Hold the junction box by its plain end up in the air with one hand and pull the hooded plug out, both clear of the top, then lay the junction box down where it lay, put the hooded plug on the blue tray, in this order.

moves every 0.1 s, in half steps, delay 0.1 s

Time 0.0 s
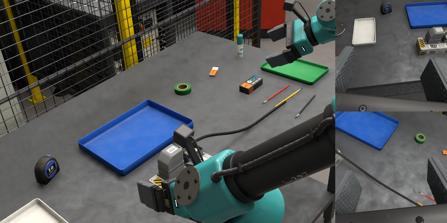C533 R560638526419547533522471593094 L488632396441538572580518557094

hold
R493504496499496497500 L501500503500502500500
R484514488500492493500 L500502507497504501500
R468524479499486486500 L499504513496506500500
R455534469498478480500 L498504520494508499500
R448540462496474479500 L499506525494510499500
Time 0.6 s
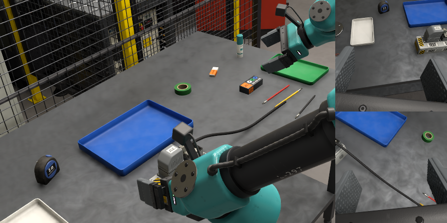C533 R555642523420554526511471595094 L488632398444539573582519553094

R443544459495472481500 L500508528492512498500
R438548456492470482500 L500510532489514498500
R439548457488470481500 L500508535489516498500
R437548454485470482500 L499508537489518498500
R435546453486470485500 L499510537489516498500
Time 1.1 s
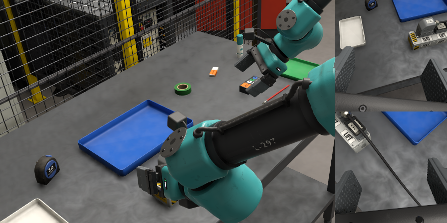C533 R539655511428569501481479596094 L488634407454547576589522540094

R435546453485468486500 L499510537489516498500
R436544455485466489500 L499508537489516498500
R439544455488466493500 L499508534491516499500
R440544456488466497500 L501508531491514499500
R443540459488466500500 L501508526491512499500
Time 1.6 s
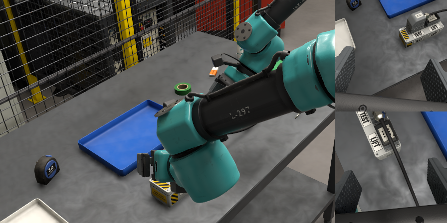C533 R522668498440574471450494587094 L488637416467554577594524524094

R445536463487468502500 L500506523494510499500
R455530469489474503500 L500504516496508500500
R470522480494482503500 L500502512497506501500
R483512490496490502500 L500502507
hold
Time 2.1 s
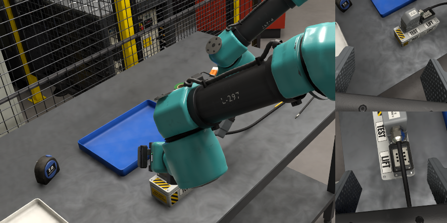C533 R510676490448570451431500572094 L488638421473558577596524515094

R500498500499500502500 L500500500498500499500
R500500500
L500498500500500500500
L500500500
L500500500500500500472
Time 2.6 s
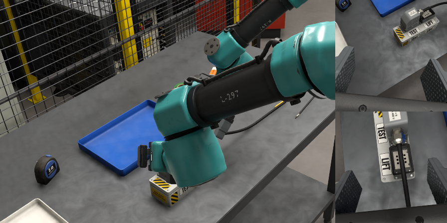C533 R510676490448569450431500572094 L488638421473559577596524515094

R498508499 L500502504498502499500
R493524496 L500504512497506501500
R489544491 L499508521494510499500
R485560486 L499508530491514499500
R482568487500498500500 L498510538489518498500
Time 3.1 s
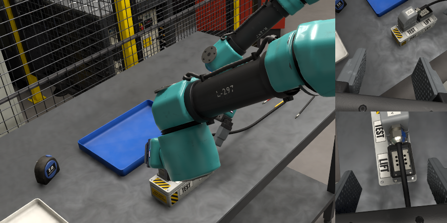C533 R508683488448569450431500572094 L488640425478561576597524509066

R484572488 L498514543488520497500
R487562490 L499514546485522498500
R490550494 L499514548485522498500
R496538495 L499514548487522499500
R498530496500500500460 L499514546487522499500
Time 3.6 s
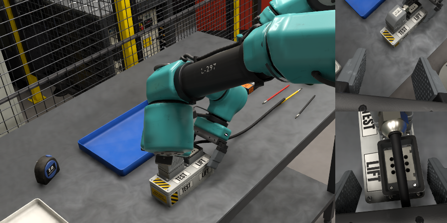C533 R504699486449569450430500571094 L488643437494571570597522486066

R497520498500500500460 L499514546485522498500
R498510499500500500460 L497514545485522498500
R500504500500500500460 L498514547487522499500
R501504498497500501460 L498514547487522499500
R501504498497500501490 L499512546485522498500
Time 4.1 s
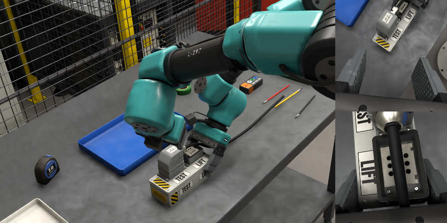C533 R504702485449570450430500571075 L488647450509580560591517463066

R501504498499500502490 L497514545485522498500
R501504498500500500490 L497514545488522497500
L497514545486522496500
R500492500 L497514545485522498500
R500474500 L498514547485522498500
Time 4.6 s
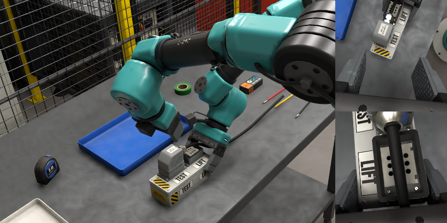C533 R504702485449570450430500571075 L487650462522587544581508443066

R498450499499500502500 L496514542487520499500
R498432499 L497512537489518498500
R500432500495500504490 L498510527492514498500
R502444501496500502490 L499506518494508499500
R500464500498500503490 L500502512497504501500
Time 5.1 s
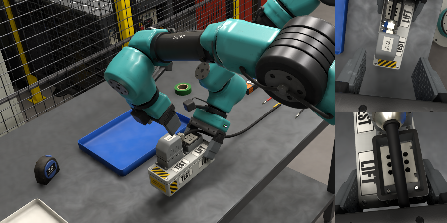C533 R504689485449571450430500572075 L486654471530590531571500429066

L500500504499502502500
R500494500
hold
R499494502495500504500
hold
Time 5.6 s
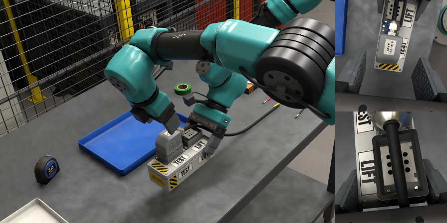C533 R504686485449570450430500572075 L486654472530591529570500429066

hold
L502504501500500500496
L503520506501502498500
L507538511
L511556513
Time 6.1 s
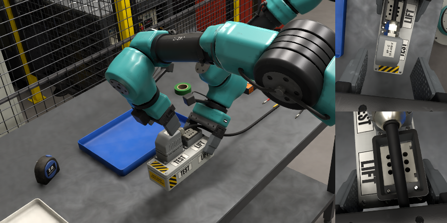C533 R504686485449570450430500572075 L487657473531590529569500428062

L512558514500502500500
L509552512
L507536509
L502518504503500499500
hold
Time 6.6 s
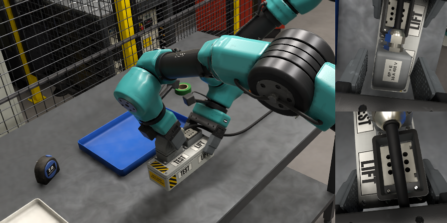C533 R504686485449570450430500572075 L489670476531590529569500427062

R500496500
L502500501500500500460
L500500500500500500460
L500500500499500502460
L500500500499500502460
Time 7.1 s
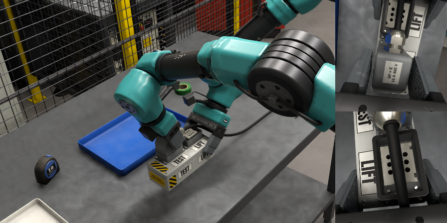C533 R504686485449570450430500572075 L489670476532590530569500427046

L500498500500500500460
R500496500498500503500 L500500500501500498490
L501498498500500500490
L501492498500500500490
L500484500
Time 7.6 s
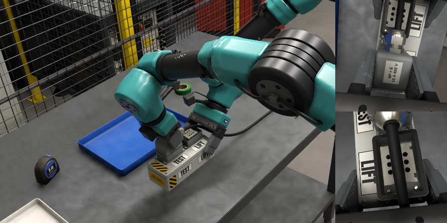C533 R504686485448569450430500572075 L489670476531590530569500427041

L503482499509500505500
L504480498515502511500
L501482498506502501500
L497486501493500489500
L494488503483500481500
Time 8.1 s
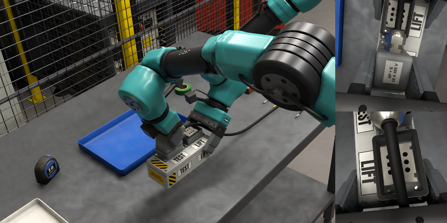C533 R504685485447568449430499572075 L490668476528591532569504427041

L494490503483502481500
L498490499499500495500
L504488493512500507500
L505488491520500514500
L504490493519500516500
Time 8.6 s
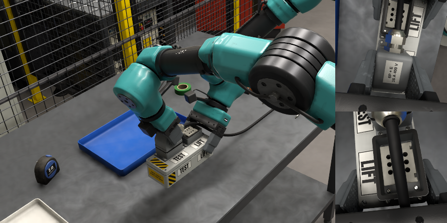C533 R504685485446567449430499571075 L489667476530590530569501427041

L499490497503502502500
L495490501489502487500
L494490503482502480500
L495490504481500482500
L500492500496500495500
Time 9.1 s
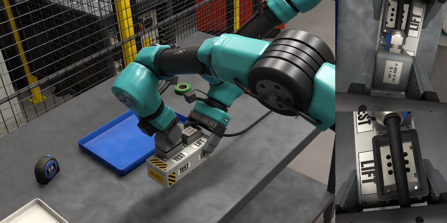C533 R504685485447567448431500572075 L489667477535590526568495427041

L503490495511500509500
L505490491520500517500
L504490493520500517500
L500490496506502501500
L494482499489502487500
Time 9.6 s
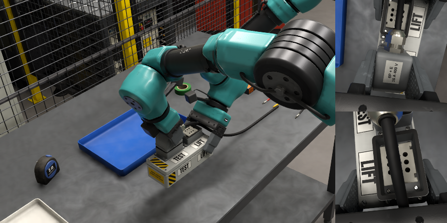C533 R504685485446567449430498571075 L490666476526590534569508428041

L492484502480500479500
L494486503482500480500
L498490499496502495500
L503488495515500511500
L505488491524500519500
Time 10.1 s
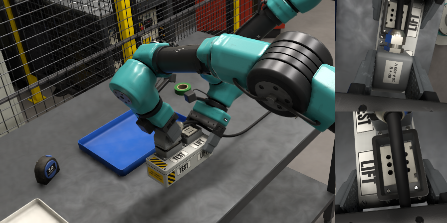C533 R504685485446566448430499572075 L489665477534590526569495427041

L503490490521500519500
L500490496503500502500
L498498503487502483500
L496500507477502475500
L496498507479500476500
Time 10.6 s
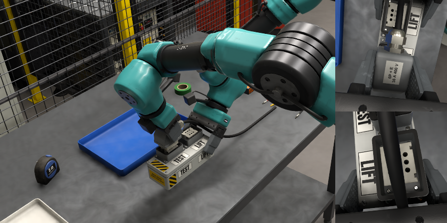C533 R504686485448569450430500572075 L489664476531591528568499427041

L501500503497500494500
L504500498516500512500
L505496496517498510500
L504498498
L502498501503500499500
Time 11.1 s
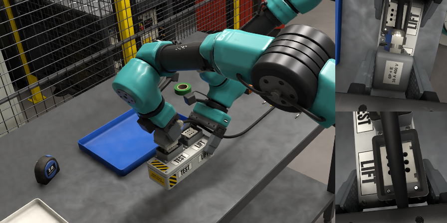C533 R504686485448569450430500572075 L489664476531591529569500427041

L502498501
hold
L500496500
L494488494
R500502500 L486478485
R500514500 L472480469
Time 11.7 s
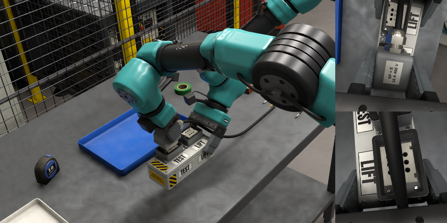C533 R504686485448569450430500572075 L489663476530591529568500427041

R498528499496500502500 L461490461502500497500
R498544499 L457496459
R499552502496500502500 L459498460
R500548500 L466498466
R500536500498500503500 L476498474
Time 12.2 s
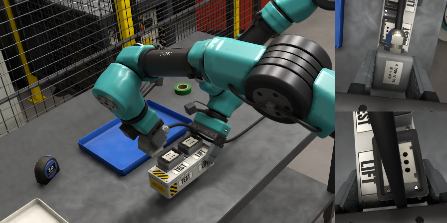C533 R504695485448568449430500572075 L479661466531590529568500427041

R500526500 L489498487
R499516502498500503500
R500508500 L500498500
R500506500500500500519
hold
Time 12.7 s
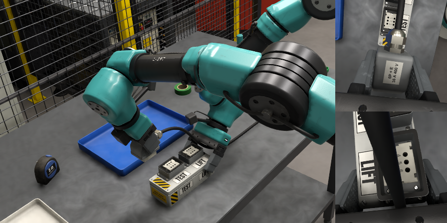C533 R504702485447567448430500572075 L475661462531590529568500427041

hold
L500498500
R500498500
R503484502
R508466507
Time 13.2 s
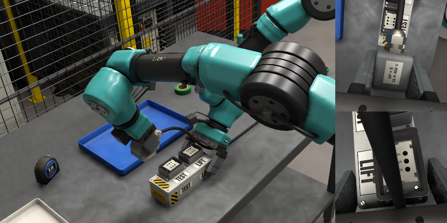C533 R504702485447568449430500572094 L475661462531590529568500427041

R513442513
R518422517
R526410520
R532410521 L500498500
R546414520 L501486503500494500500
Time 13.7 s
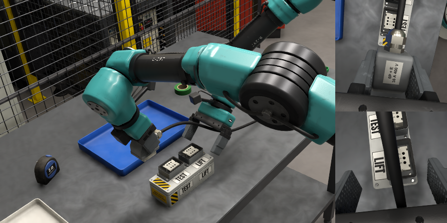C533 R508686489447567449430500572094 L475661462531590530568500427041

R560422521 L499474506501486503500
R572434519 L499456509502478504500
R580444517 L502446513502472504500
R586454516 L502436517504468505500
R590458516 L503432518503466506500
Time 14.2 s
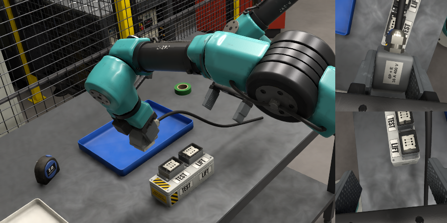C533 R525666494447568449431500572094 L475652464525591535579502438041

R585466513 L502432517503466506500
R579468512 L502432520503464506500
R559476509 L503438523504464505500
R537486508 L503446527504466505500
R520492502 L501454533503466506500
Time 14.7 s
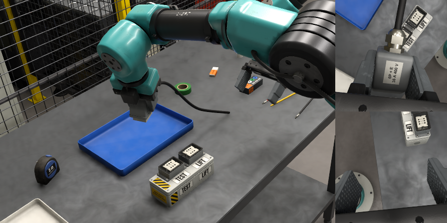C533 R546656498447567449431500572094 L476635470507590542594508467041

L498466538505466508500
L497486549505466508500
L496506558503466506500
L494536566503470506500
L490560568504478505500
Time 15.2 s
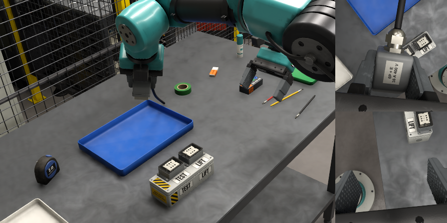C533 R549655498447568449430500572094 L476629482488589543599514500041

L488578567502486504500
L488584560502490504500
L489588554
L488592551501498503500
L488592548
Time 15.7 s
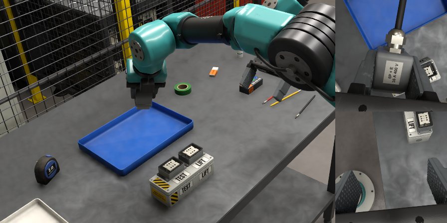C533 R549655498447568449430500572094 L473649499479588543598517513041

L489594547502500501500
L489592547
L487592546501500503500
L487592546
L488588544
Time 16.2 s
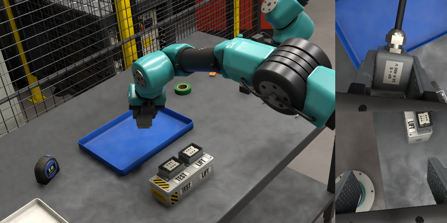C533 R549655498447568449430500572094 L470674512478588543597518514041

L491572539502498501500
L492562533
L493546524501500503500
L495534516
L498518508
